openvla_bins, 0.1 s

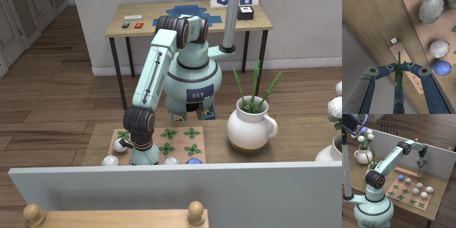R -77 211 981, 6 77 64, 87 -35 34, 7, tips 0 -12 146, 11 7 146, -9 5 145. Base. Camera 930, -6 -78 -63

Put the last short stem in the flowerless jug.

128 122 123 128 128 128 0 128 128 128 128 128 128 128 128 128 128 128 128
